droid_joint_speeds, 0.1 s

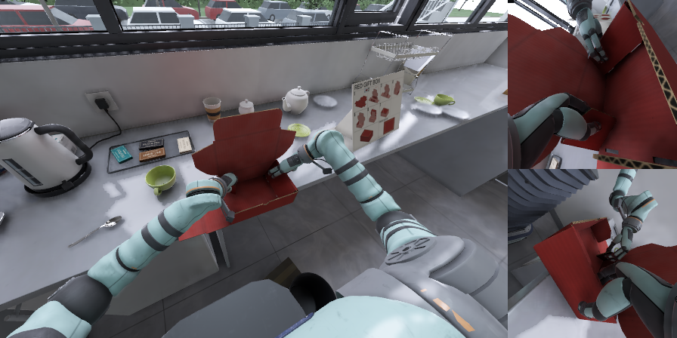R joints 15 48 5 105 113 -97 -49, 451 -322 897, 37 2 -93, 4 100 4, 35, tips 13 24 104, 17 70 105, 4 72 105. L joints 51 9 -53 97 36 -80 42, 469 -123 888, 32 -2 -95, -58 79 -21, 0, tips 15 -41 102, 19 -51 104, 4 -51 104. Torso joints 255. Base. Head -25 42. Camera 125 -36 1380, 59 -31 -74, -42 -91 5

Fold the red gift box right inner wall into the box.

[0.02, 0.03, 0.00, 0.02, 0.03, 0.00, 0.04, 0.63, 0.000, 0.011, 0.000, 0.001, -0.010, 0.001, 0.000, 0.000, 0.000, 0.00, 0.00, 0.00, 0.00, 0.00, 0.00, 0.00, 1.00, 0.000, 0.000, 0.000, 0.000, 0.000, 0.000, 0.000, 0.000, 0.000, 0.000, 0.000, 0.000, 0.00, 0.00, 0.00]
